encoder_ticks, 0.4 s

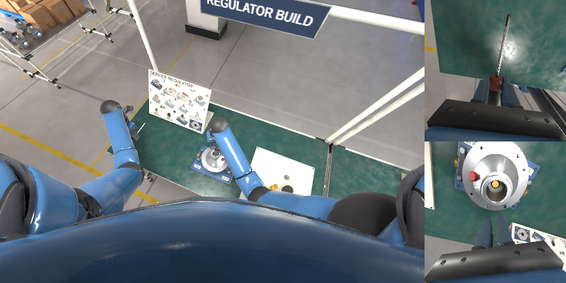R joints -29 10 93 -4 -94 18, 483 -12 165, 17 2 -98, -17 99 -1, 16. L joints 27 23 76 0 -102 132, 506 435 165, -6 -3 -100, -36 -93 5, 27. Torso joints 845. Base. Camera 94 2 942, 45 1 -89, 2 -100 0
1721,2157,3111,2002,982,2257,16,2355,2304,2908,2044,888,3550,27,845,0,0,2048

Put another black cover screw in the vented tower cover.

1799,1993,3311,1992,1007,2433,16,2356,2304,2909,2044,889,3549,0,845,0,0,2048
